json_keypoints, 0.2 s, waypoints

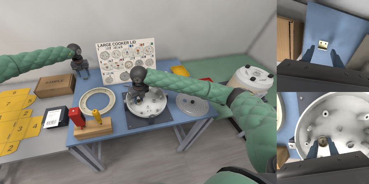R 616 -96 74, 0 0 -100, 34 -94 0, 32. L 958 274 45, 0 0 -100, 8 -100 0, 54. Base. Head -10 48. Camera 144 -13 689, 66 -11 -75, -17 -99 0
{"right": {"points": [616.6, -95.6, 193.8, 607.6, -71.3, 73.8, 625.1, -120.4, 73.9]}, "left": {"points": [957.8, 274.0, 165.4, 960.9, 237.0, 45.5, 955.0, 310.5, 45.3]}, "base": [0.0, 0.0, 0.000], "head": [-0.169, 0.831]}

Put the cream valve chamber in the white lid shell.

{"right": {"points": [616.4, -96.0, 193.5, 605.0, -64.7, 73.5, 627.5, -127.9, 73.6]}, "left": {"points": [957.9, 273.9, 165.2, 961.1, 237.0, 45.2, 955.2, 310.5, 45.1]}, "base": [0.1, -0.1, 0.000]}
